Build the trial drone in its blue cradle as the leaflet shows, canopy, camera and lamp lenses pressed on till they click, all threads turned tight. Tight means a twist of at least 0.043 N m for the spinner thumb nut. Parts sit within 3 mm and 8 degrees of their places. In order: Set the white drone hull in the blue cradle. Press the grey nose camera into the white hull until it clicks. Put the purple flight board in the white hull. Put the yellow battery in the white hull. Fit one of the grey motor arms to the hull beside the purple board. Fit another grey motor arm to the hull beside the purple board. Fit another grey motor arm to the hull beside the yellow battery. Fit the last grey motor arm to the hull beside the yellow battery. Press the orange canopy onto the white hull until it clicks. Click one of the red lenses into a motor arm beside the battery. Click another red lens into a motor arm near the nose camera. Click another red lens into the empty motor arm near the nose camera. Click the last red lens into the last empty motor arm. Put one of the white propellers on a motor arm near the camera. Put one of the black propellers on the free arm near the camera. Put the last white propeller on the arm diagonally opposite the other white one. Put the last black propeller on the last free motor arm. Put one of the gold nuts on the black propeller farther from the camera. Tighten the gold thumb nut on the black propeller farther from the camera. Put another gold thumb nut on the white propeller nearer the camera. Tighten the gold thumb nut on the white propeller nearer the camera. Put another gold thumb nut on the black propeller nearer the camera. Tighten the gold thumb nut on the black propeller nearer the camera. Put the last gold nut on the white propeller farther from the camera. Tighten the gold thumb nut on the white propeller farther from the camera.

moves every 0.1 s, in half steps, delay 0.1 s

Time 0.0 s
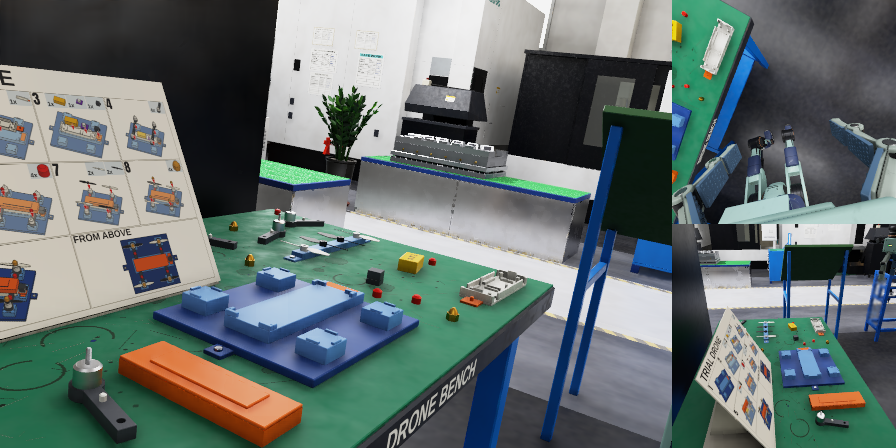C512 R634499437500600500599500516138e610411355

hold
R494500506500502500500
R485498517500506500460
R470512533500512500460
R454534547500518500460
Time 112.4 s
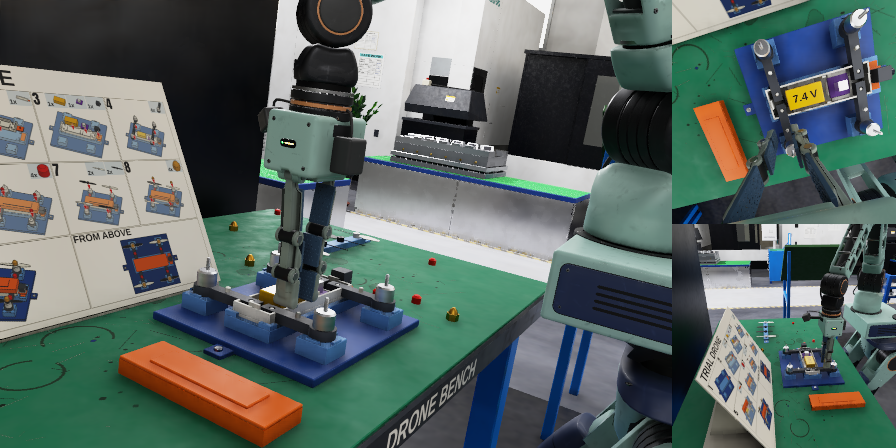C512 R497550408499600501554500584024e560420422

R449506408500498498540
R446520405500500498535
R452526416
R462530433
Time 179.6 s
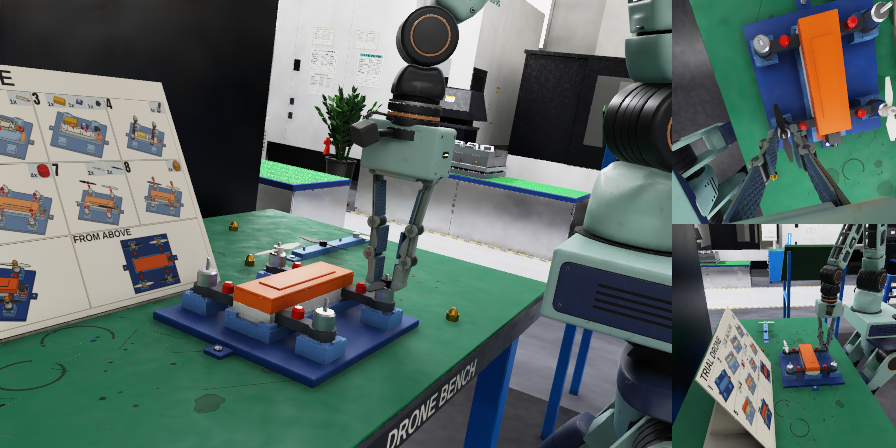C512 R526552436499600500414499551021e579411437

R501470518500508500500
R500478540500518500505
R496490571500528500500
R495500596500538500500
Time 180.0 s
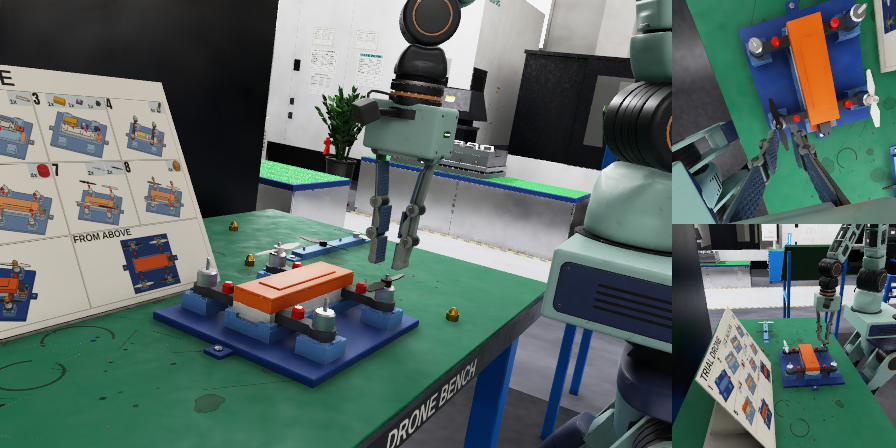C512 R526546443499600500419499558025e583409439

R496506614500546500500
R495508620500550500500
R495510622502550498500
R495510622502550498500
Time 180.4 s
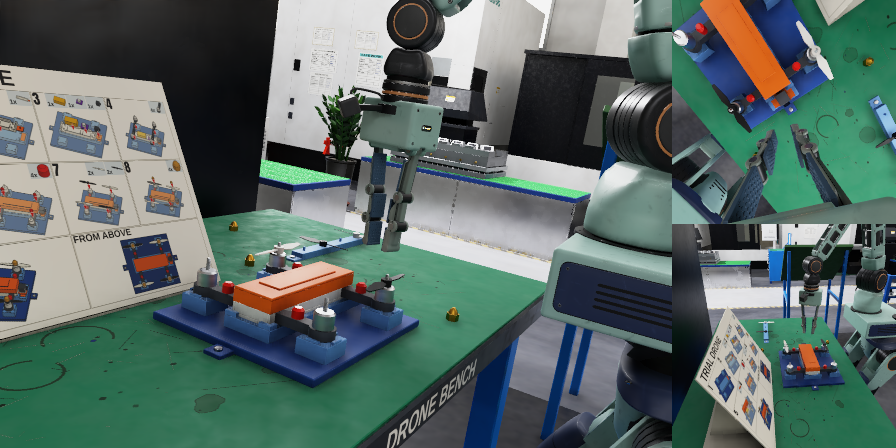C512 R525547468499600499444500583026e576411445

R495510624502550500500
R497510622502550500500
R497510620502550500500
R495510620502550500500e449530541
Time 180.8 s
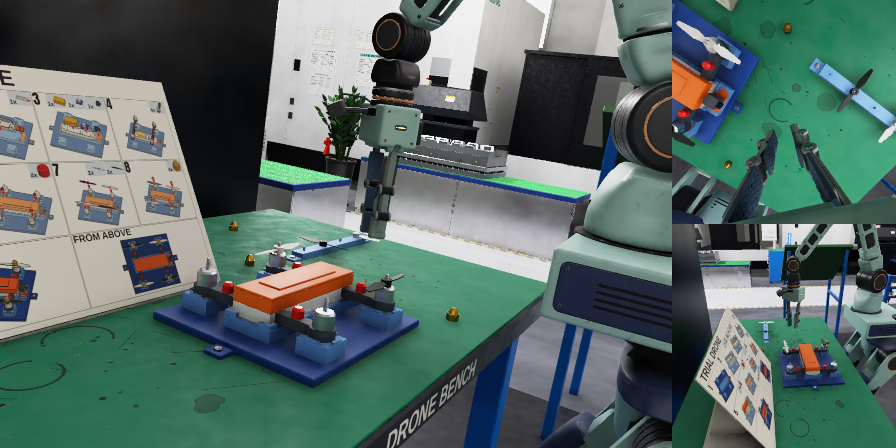C512 R524549495500600499480501598026e565417454

R495508620502548500500e450536543
R495508622502548502500e454540549
R497510622502550502500e457544554
R497510620502550500500e460548558
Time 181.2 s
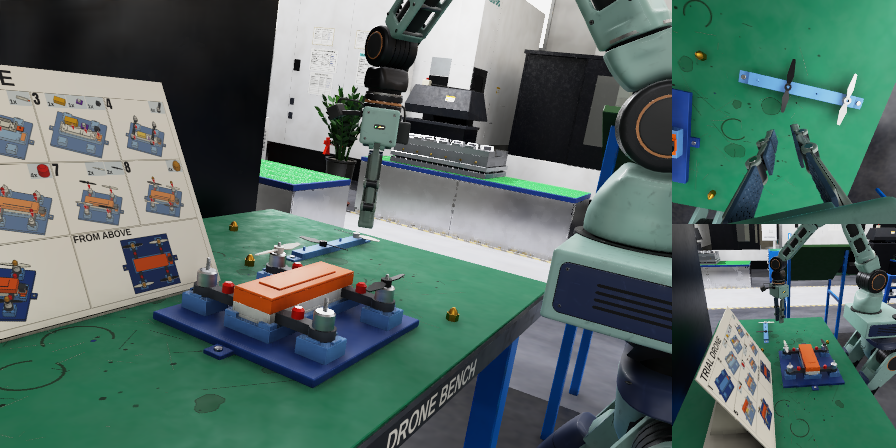C512 R523551522500600499518501598026e554426465

R495512606502544500500
R496514589502536500500
R497518567502526502500
R498522547502520502500
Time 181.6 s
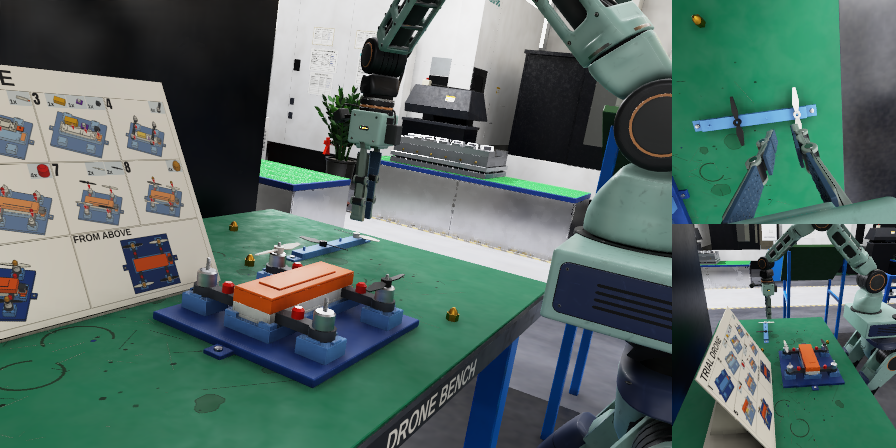C512 R522554544501600499547500588026e548436477

R499522522
R499518508
hold
hold
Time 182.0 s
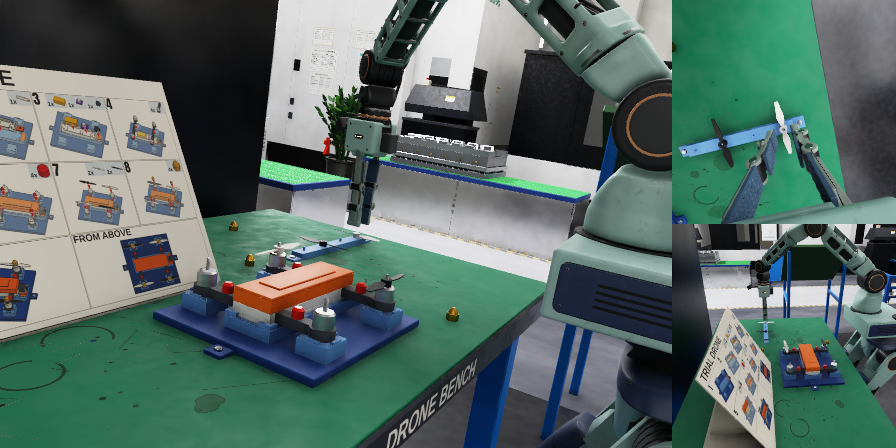C512 R522558549500600500553500585026e547439480

hold
hold
hold
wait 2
R498518498500502500500
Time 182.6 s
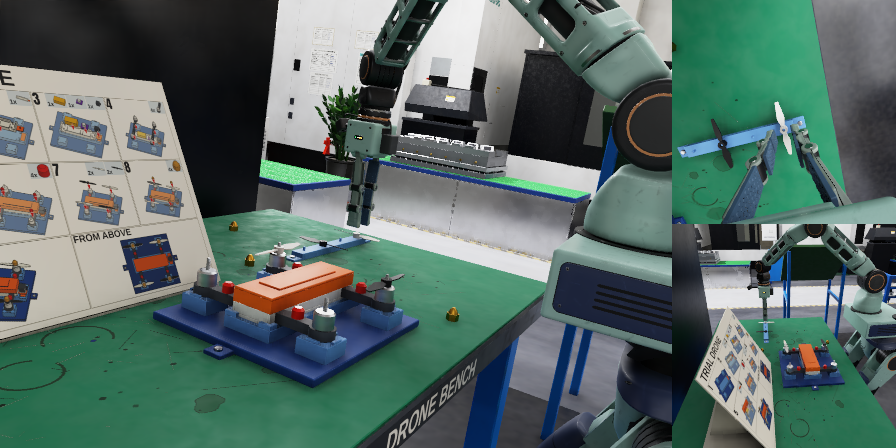C512 R522558548500600500553500585026e547439480

R498532498
R500530500502502500500
R502520500
R500510500500500500500
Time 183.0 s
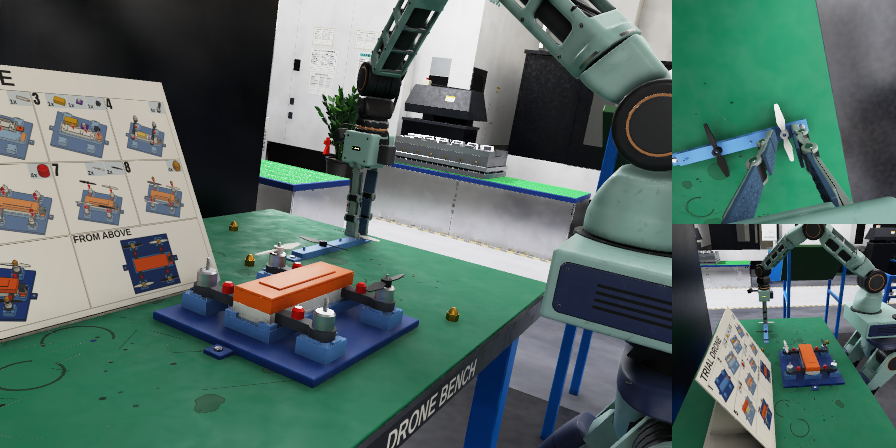C512 R522564548500600501554499584026e545442481

hold
hold
R500502500500500500490
R500502500500500500490
R500500500500500500490
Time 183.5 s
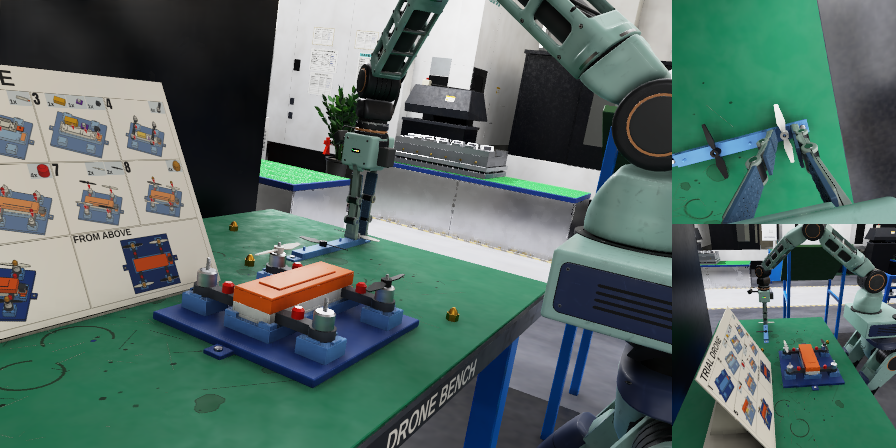C512 R522564548500600501554499584024e545442481

R500500500500500500487
hold
hold
hold
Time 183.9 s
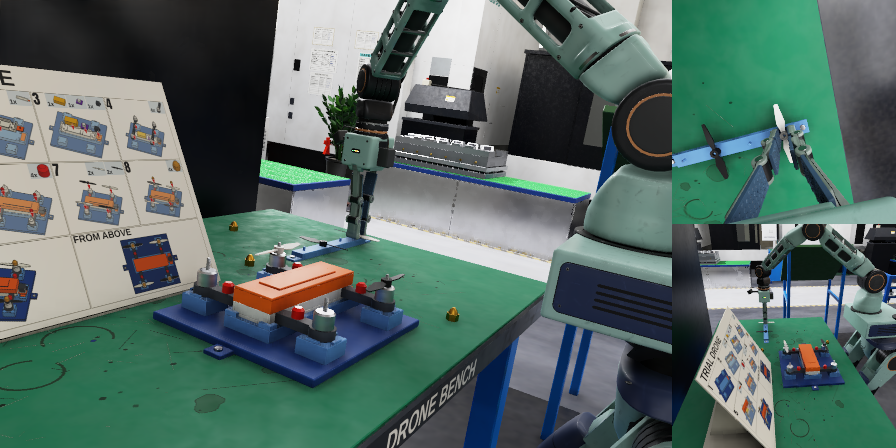C512 R522564548500600501554499584013e545442481

hold
hold
hold
R500484500
R499470494500498500500
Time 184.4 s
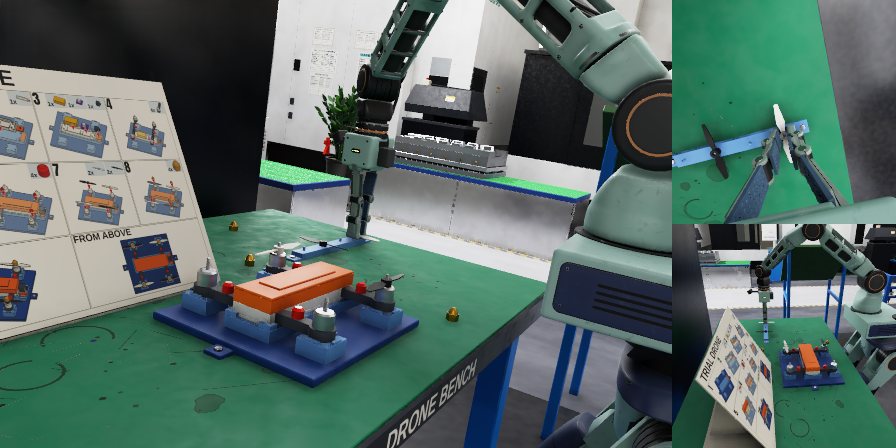C512 R522563548500600500554500584013e546441481

R498466472500492500500
R495472448500484500500
R490476417500472500500
R489480392500464498500e517452433
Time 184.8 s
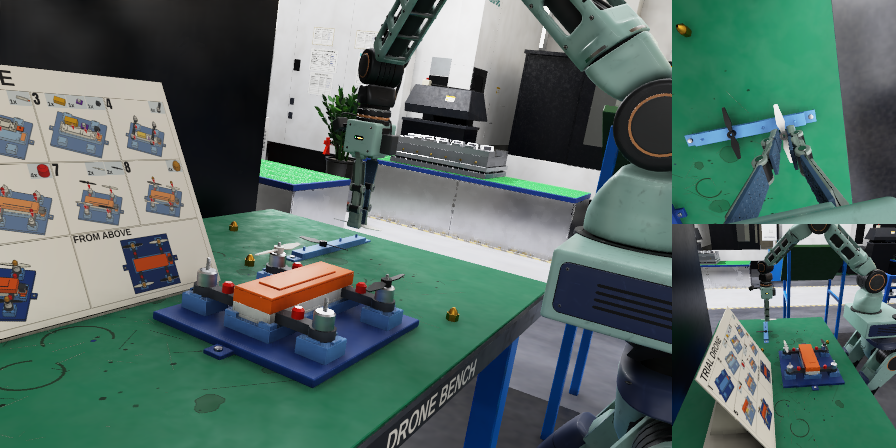C512 R521556537499600501543500590013e549433473

R487484381500462498500e520454428
R487486377500460498500e527456434
R489486376498460498500e532460439
R487486379498460498500e535464445
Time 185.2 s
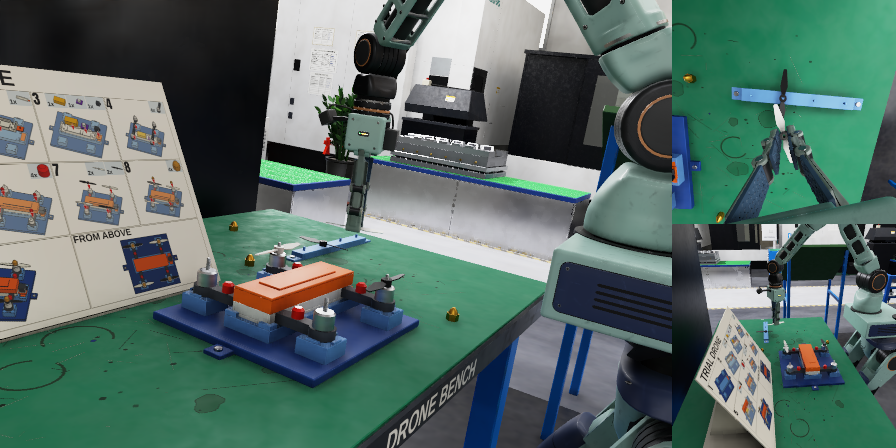C512 R518553510500600501514499599013e555423458

R487486377498460498500e537468446
R487486379498460500500e535472449
R489486376498460500500
R487486377498460498500
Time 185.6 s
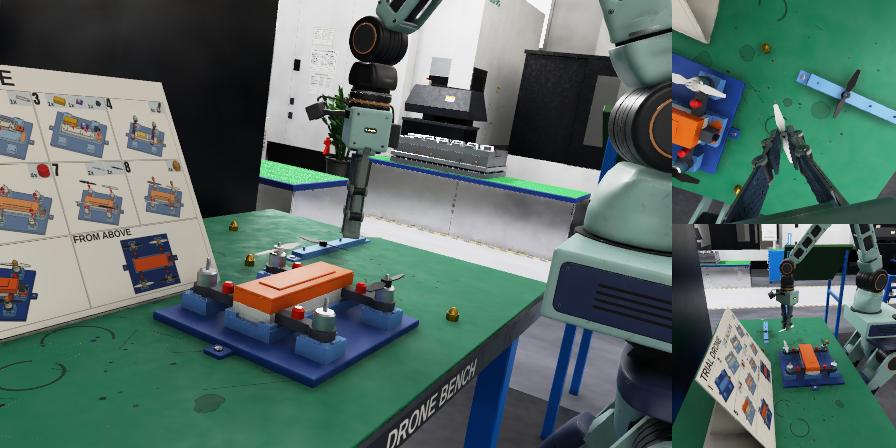C512 R515550483499600501482499598013e564416446

R487486379498460498500
R487486377498460500500
R489486378498460500500
R489486378498460498500
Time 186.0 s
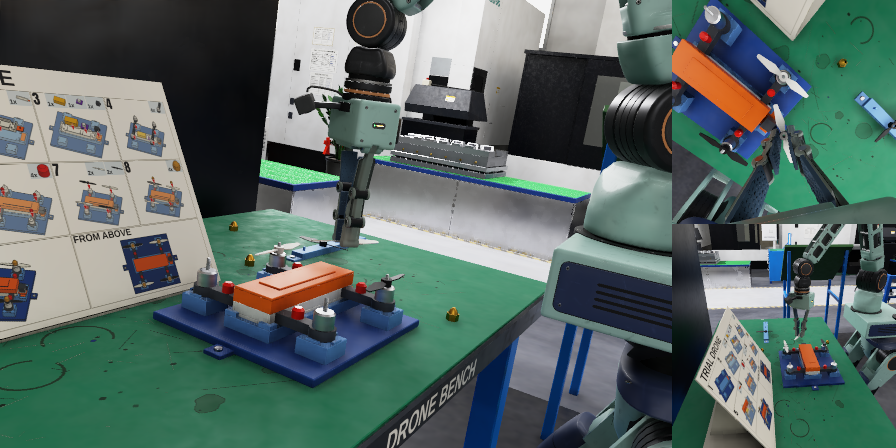C512 R512547455499600501453499588013e570413438

R487486379498462500500
R487486379498462500500
R487486379498460500500
R488488383498462500500
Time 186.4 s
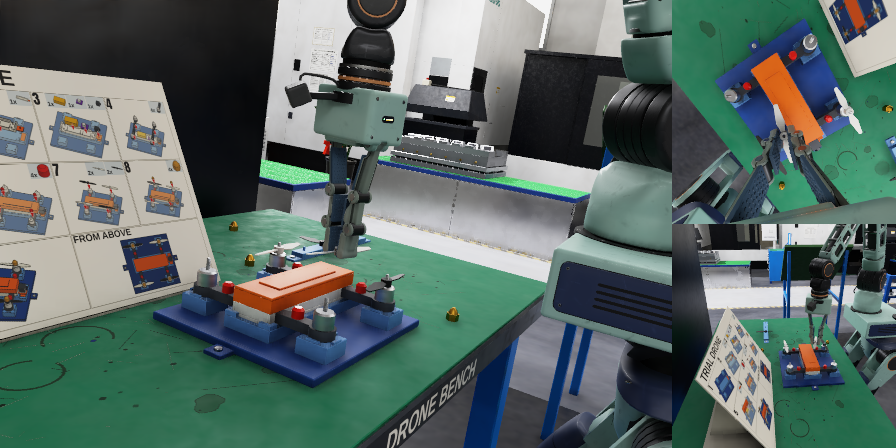C512 R509544428500600501429499570013e572413432

R489492396498466500500
R492498414498472500500
R493508436498480500500
R494516458498486500500
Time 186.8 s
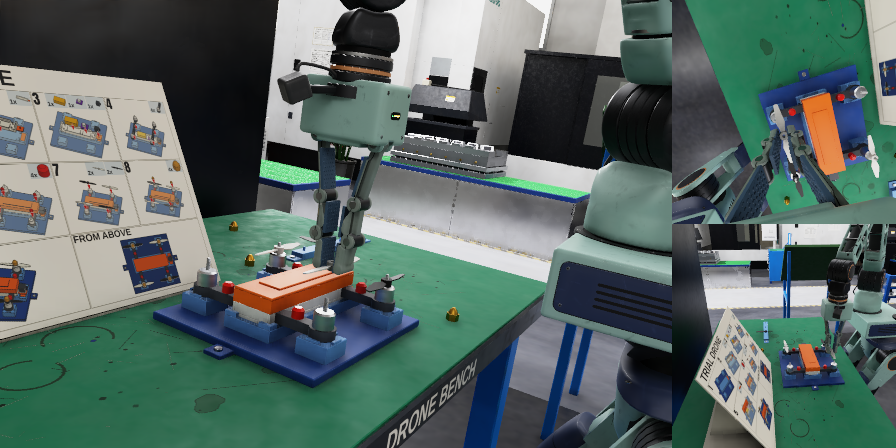C512 R507543409499600501415499553013e570414427

R497520480e485510482
R499518494
R502512500500500500500
hold
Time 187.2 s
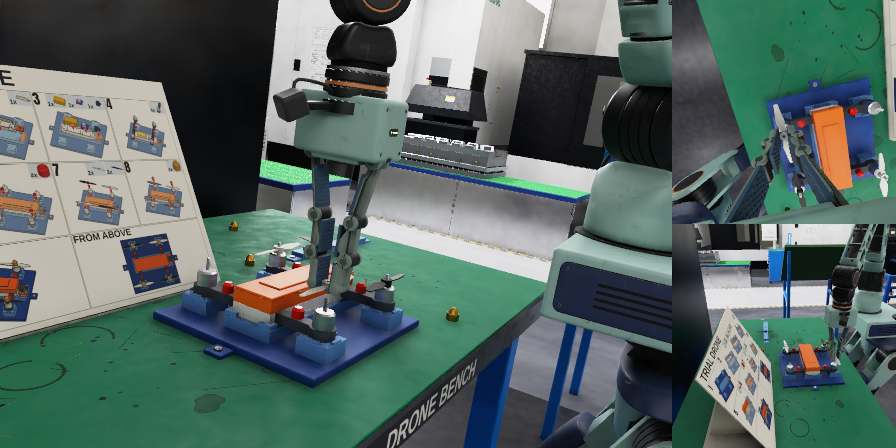C512 R507547406499600500414500551013e567416424

hold
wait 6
R498502500
R500508500
R500510500
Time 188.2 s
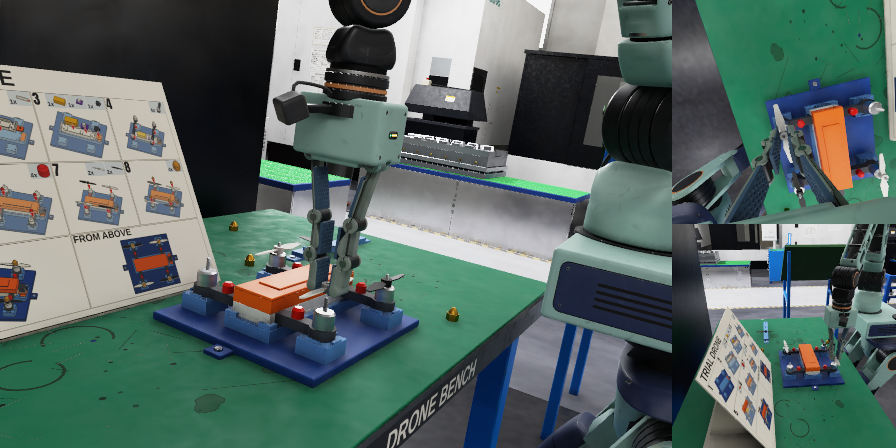C512 R507548407499600500414499551013e567416424

R500510500
R500510500
R500512500
R500510500
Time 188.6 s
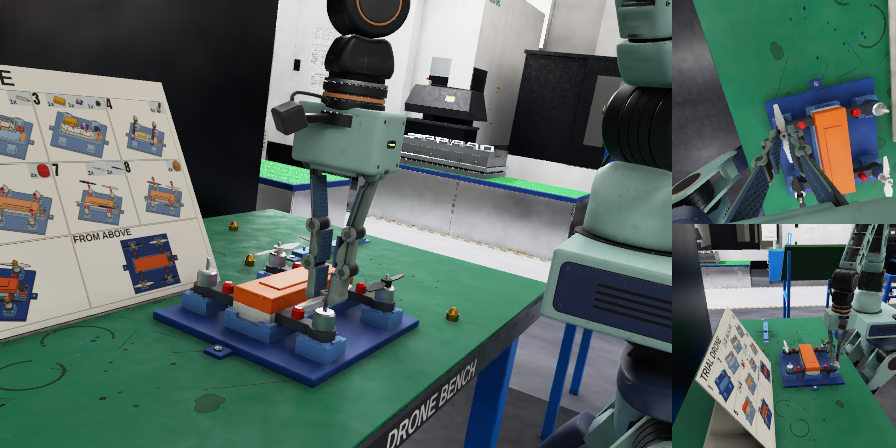C512 R507550406500600500414499550013e565417423

R500510500
R500510500
R500510500
R500508500
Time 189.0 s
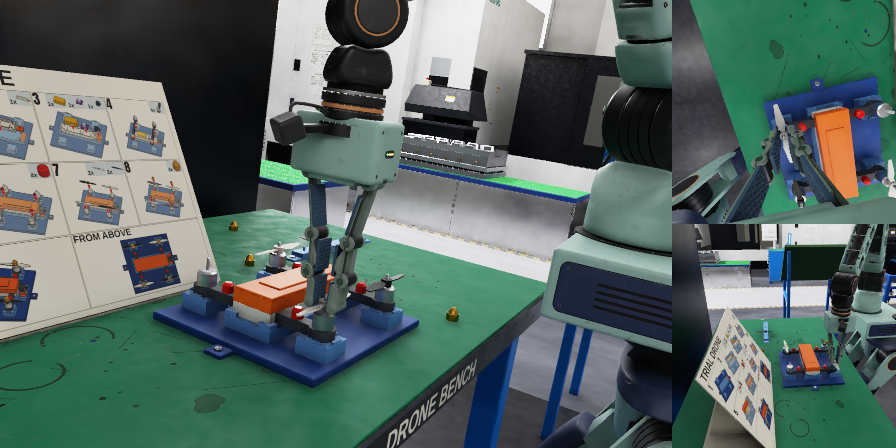C512 R507552406500600500414499550013e564418423

R500506500
R500500500
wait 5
R500500500500500500510
R500500500500500500508
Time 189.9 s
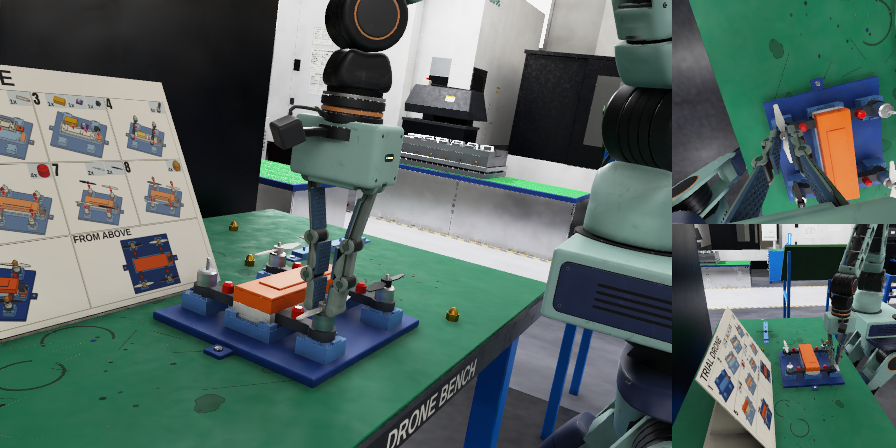C512 R507552406499600500414499551013e564418423

hold
hold
hold
R500488500
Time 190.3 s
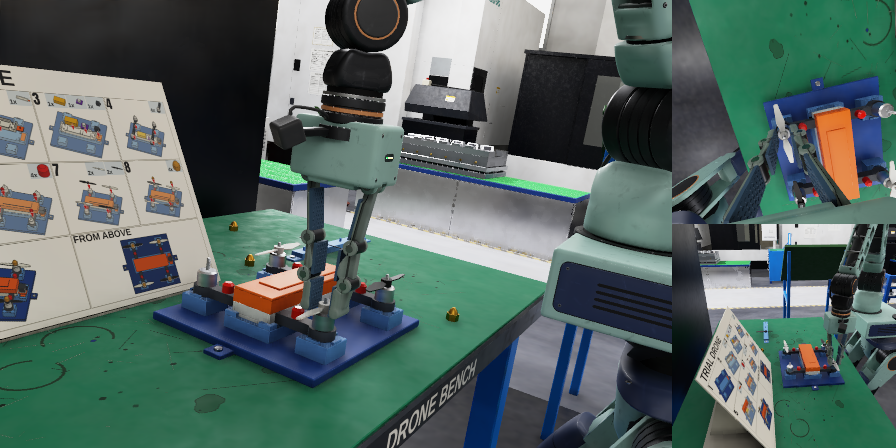C512 R507552407499600500414499551021e564418423

R500472502
R500466514500506502500
R500474532500514500505
R501486564500524500500
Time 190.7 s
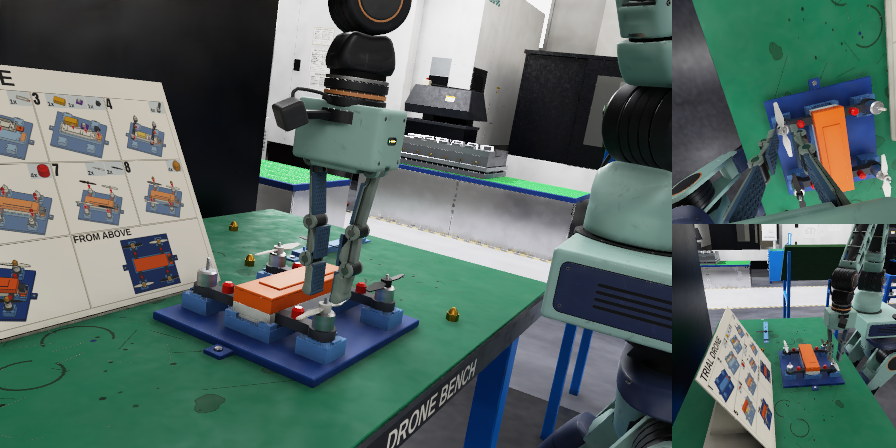C512 R507547409499600500415499553021e568415426

R499496593500536500500
R498502613500544500500
R497508624500548498500
R497510626500550500500
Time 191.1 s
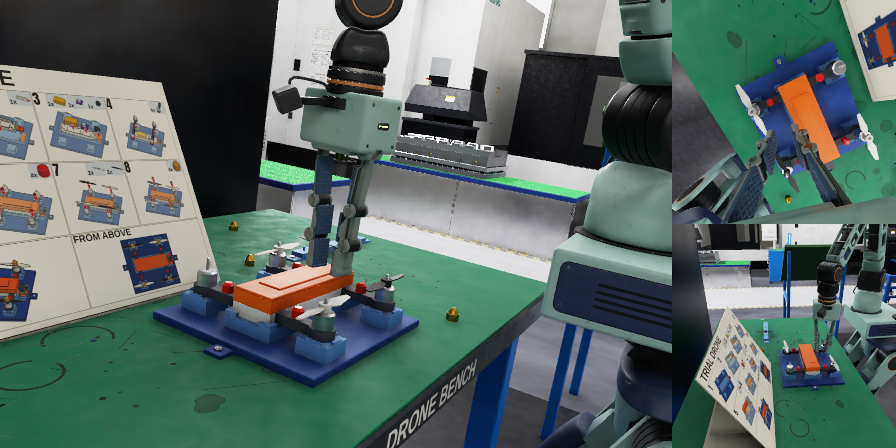C512 R507546430499600500434499575026e568414432

R499510623502548500500
R499508625502548500500
R498508628502550500500
R498508628502550500500e467516527
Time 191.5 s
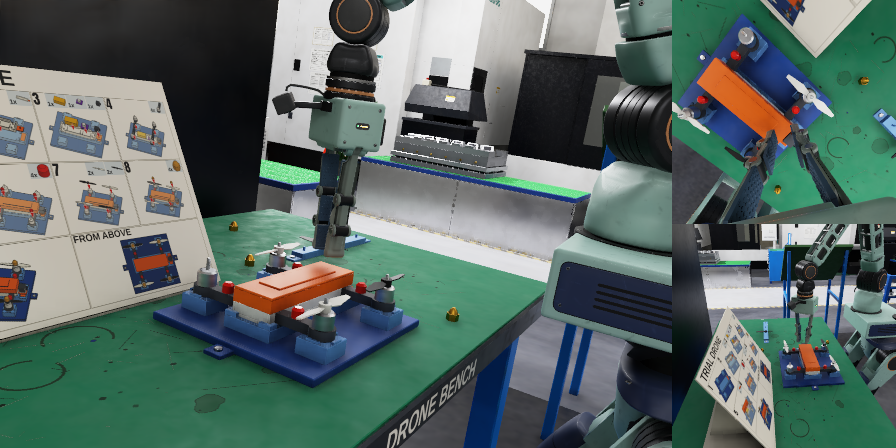C512 R507548458499600500466500594026e564416440

R499508623500548500500e464518529
R499510621500548500500
R497510624502548500500
R497510626502548500500
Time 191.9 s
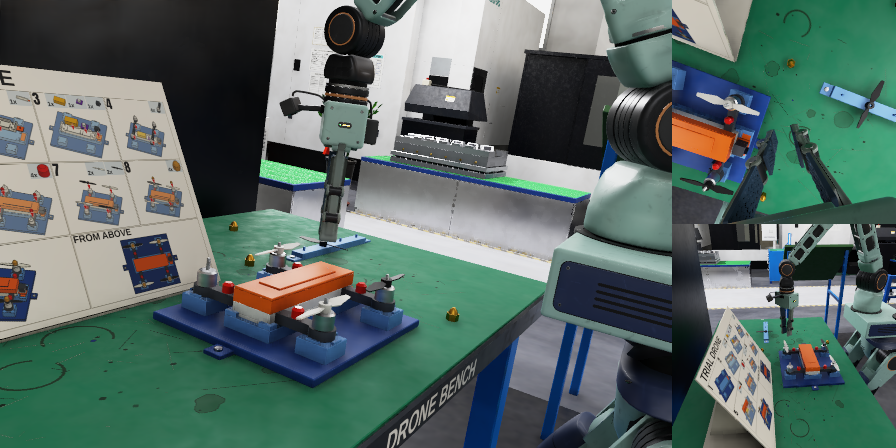C512 R506550486500600499504501600026e555421448

R499508623502548500500
R500510615502546500500
R498512601502540502500
R499516581502530502500
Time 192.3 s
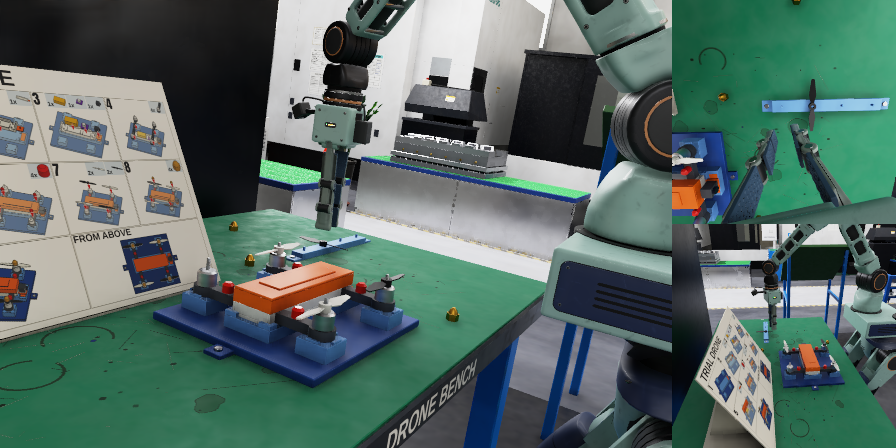C512 R506552512501600500539500592026e547429459

R500520561502524500500
R499522535502514500500
R500520512
R500512502
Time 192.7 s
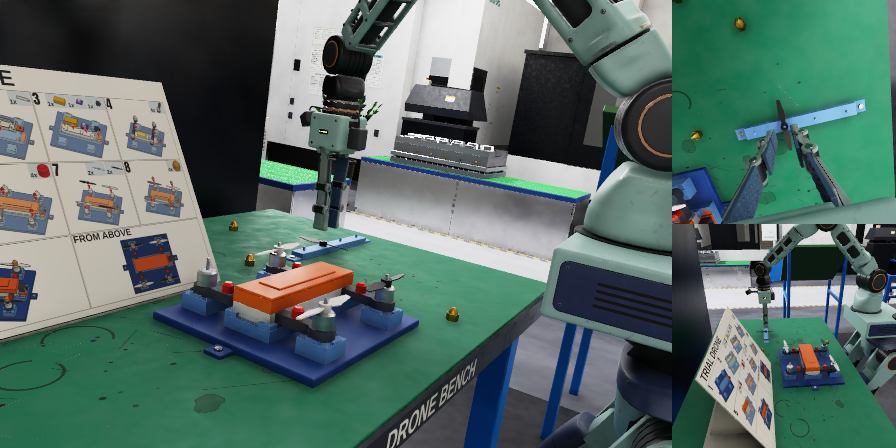C512 R506557523501600500552500585026e543434465

R500506500500500502500
hold
hold
hold
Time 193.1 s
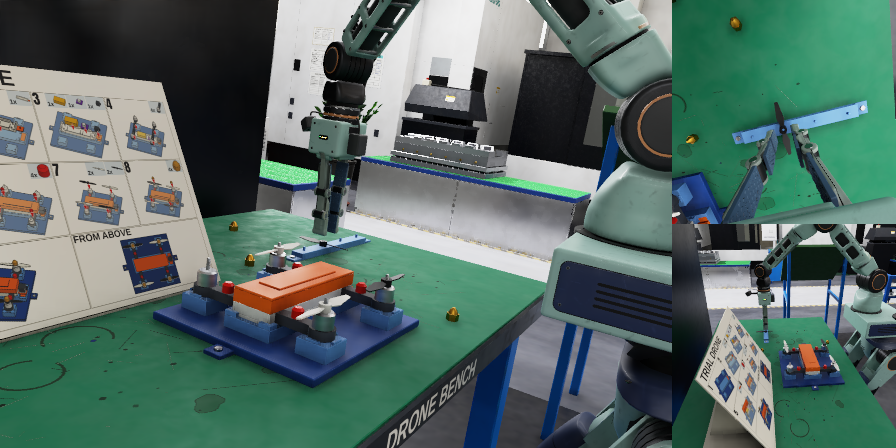C512 R506558523500600500552500585026e543434465

R500500498
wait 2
R498516498500502500500
R498530498502504500500
R498530500e484516498
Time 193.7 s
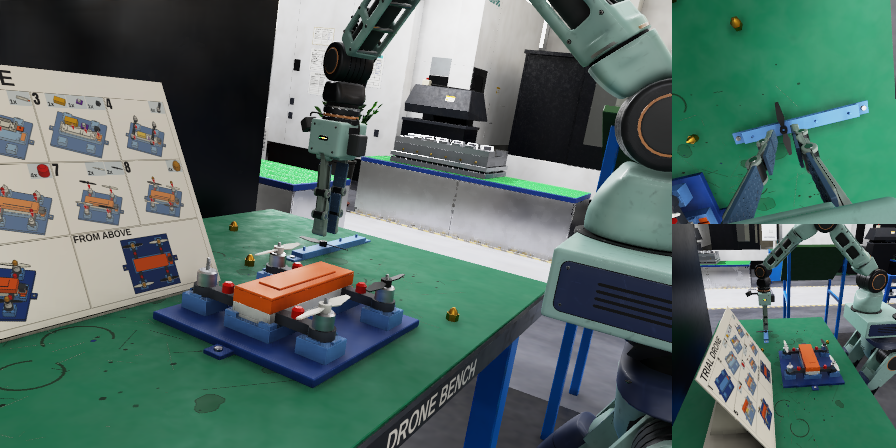C512 R506560523500600500553500585026e542436465

R500518500
R500508500
hold
hold
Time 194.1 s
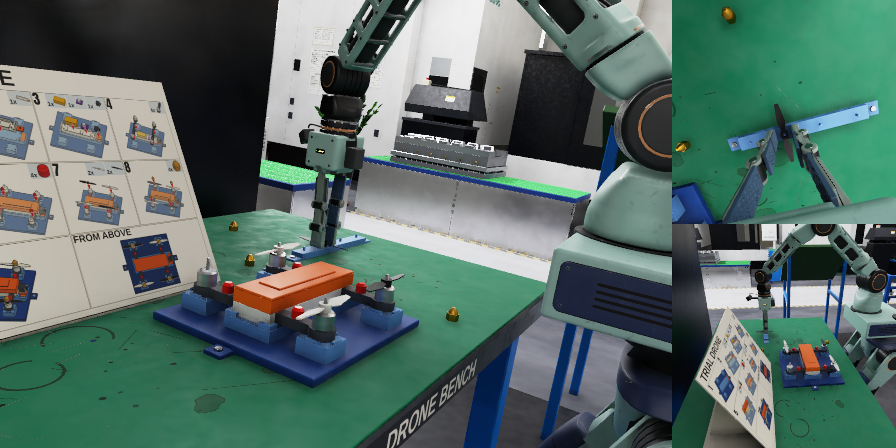C512 R506564523500600501554499584026e540437465

R500500500500500500482
hold
hold
hold
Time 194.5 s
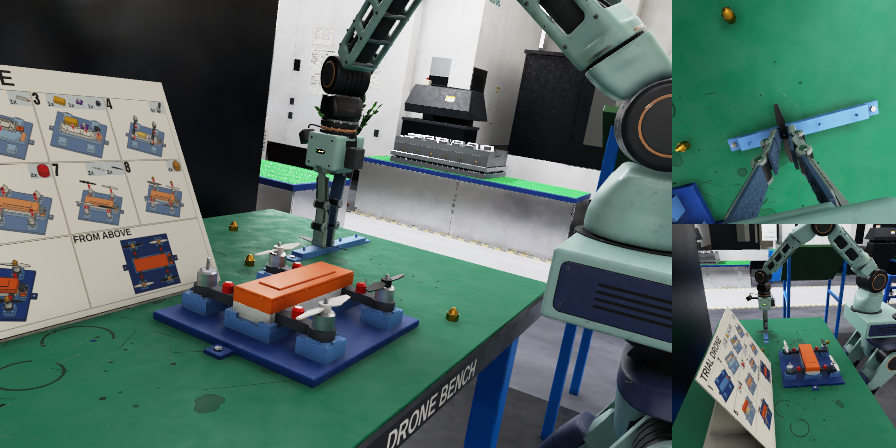C512 R506564523500600501554499584013e540437465

hold
hold
R500500500500500500495
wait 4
R500476498
R497454494500498500500
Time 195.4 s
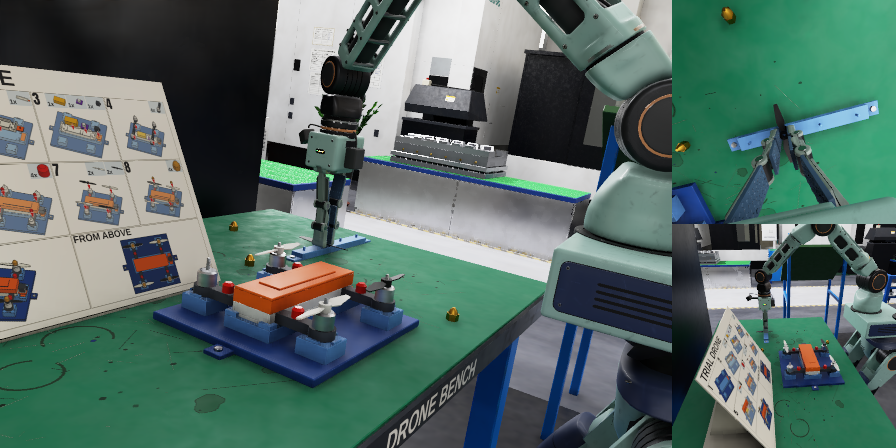C512 R506562523500600501554499584013e541436465

R493446479500490500500
R487452462500480500500
R474462431500466498500
R465476406500454498500
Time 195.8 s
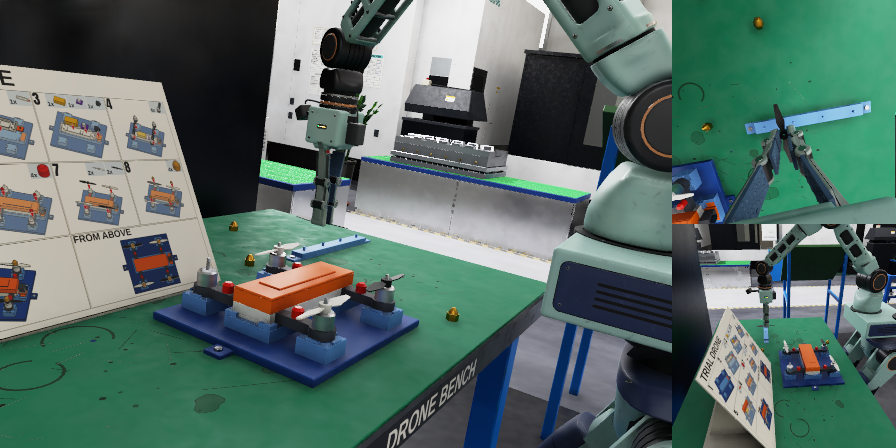C512 R503551514500600501540499592013e546429458

R458482391500446500500
R460486386498444500500
R457486383498442500500e512486454
R457486381500442500500
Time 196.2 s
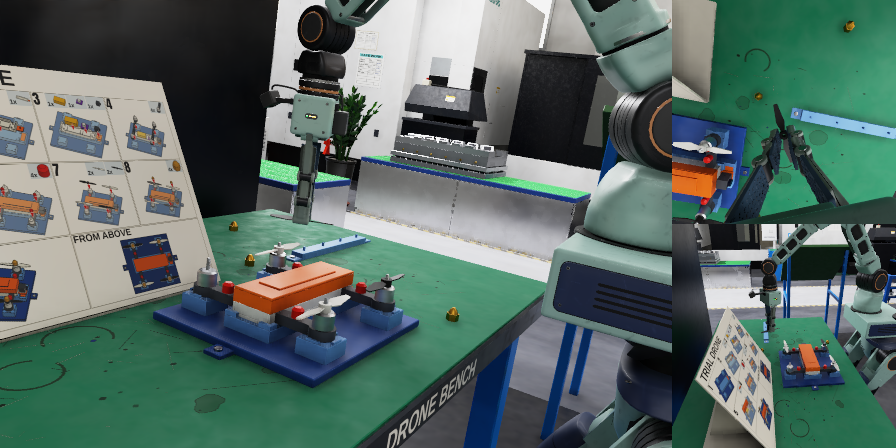C512 R493548489499600501498499600013e550425448

R457486381500442500500
R458486385498442500500
R458486385498442498500
R457486383500444500500
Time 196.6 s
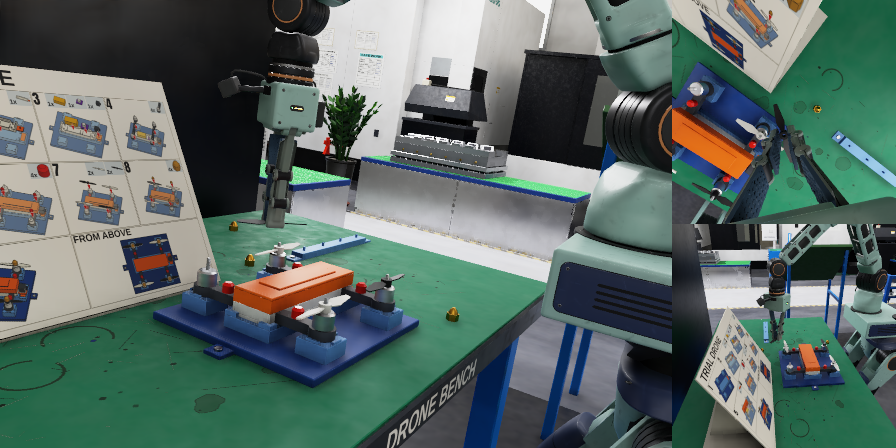C512 R484545463499600501455499589013e551423440

R457488383500444500500
R460488388498446500500
R464492400498452500500
R470496419498460502500e486512474
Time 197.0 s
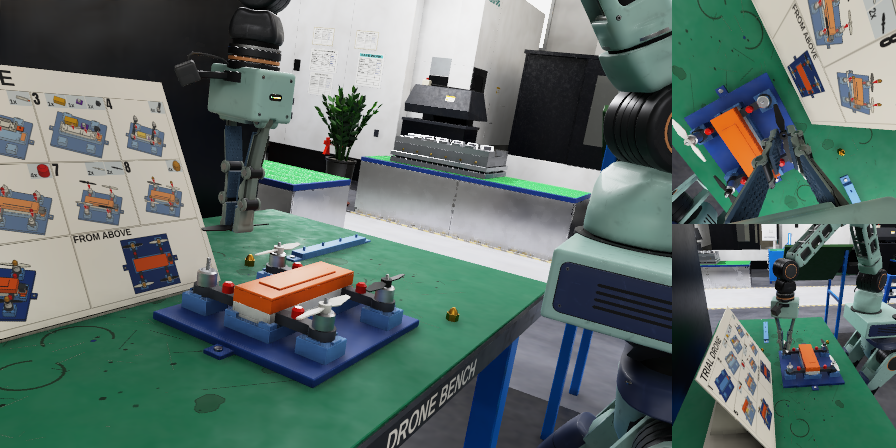C512 R475542439499600501423499564013e549425433

R480506442498472502500
R487516462500480500500
R492522483500490500500
R497520494
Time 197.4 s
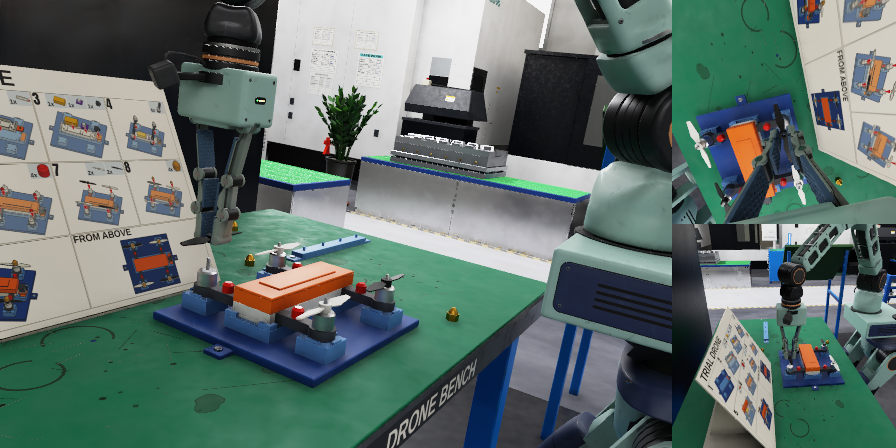C512 R471545430499600501414499550013e545428430

R500512500
hold
R500500500
hold
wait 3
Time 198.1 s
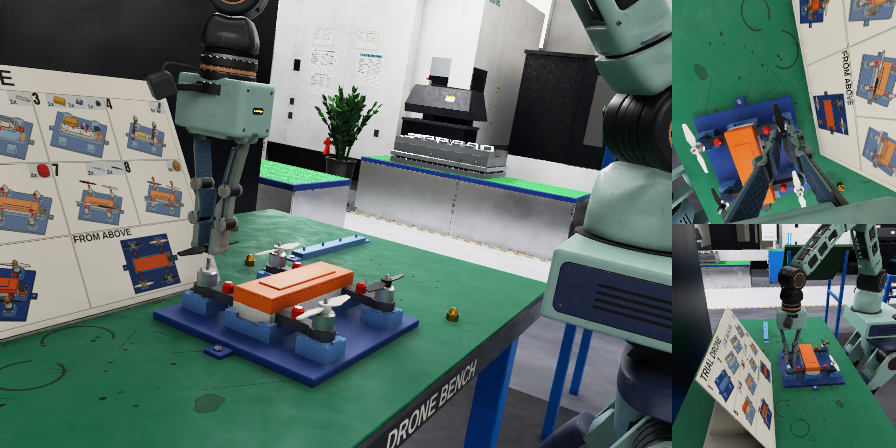C512 R471547430499600501414499551013e545428430

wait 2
R500502500
R500508500
R500512500
R500510500
R500510500
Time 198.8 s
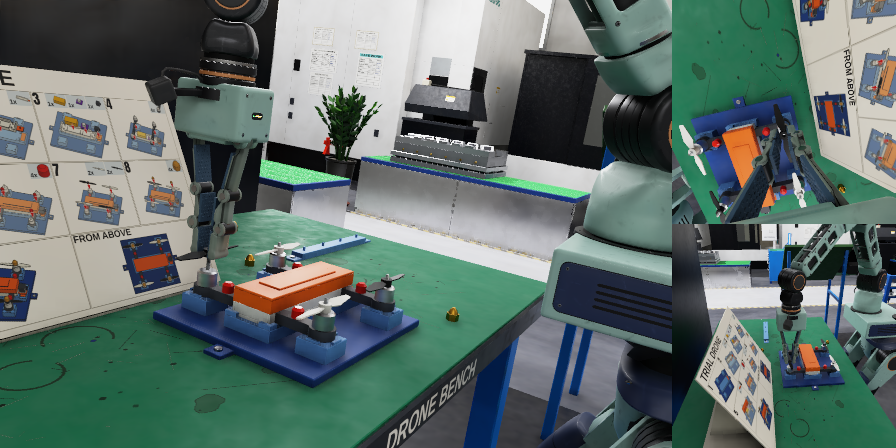C512 R471548430499600501414499551013e544429430

R500510500
R500510500
R500510500
R500510500
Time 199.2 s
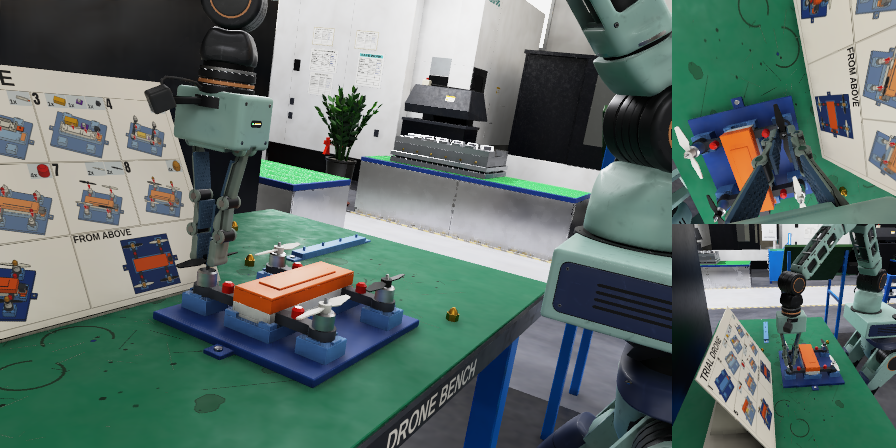C512 R471551430499600501414499551013e543430430

R500510500
R502508500
hold
hold
